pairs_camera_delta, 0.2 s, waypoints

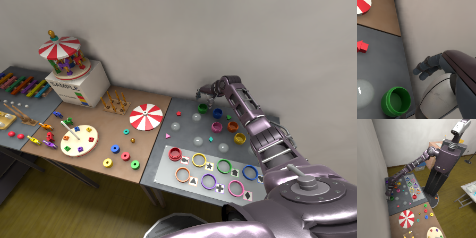R 120 -82 800, 0 58 81, -58 -66 47, 67, tips 13 -1 104, 20 79 106, 6 79 105, -9 34 55, -18 33 49. Base. Head -20 54. Camera 678, 0 -58 -81

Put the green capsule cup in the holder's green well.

position x=+1 y=+17 z=+29 rotation rx=+0.1 ry=+0.0 rz=+0.0 grip=-10 thumb thumb_x=+0 thumb_y=+5 thumb_z=+0 index index_x=-1 index_y=-4 index_z=+0 middle middle_x=+0 middle_y=-5 middle_z=+0 ring ring_x=+0 ring_y=+0 ring_z=+0 little little_x=+1 little_y=+0 little_z=+1 | base forward=+0 left=+0 turn_left=+0.0 | head pan=+0.1 tilt=-0.1
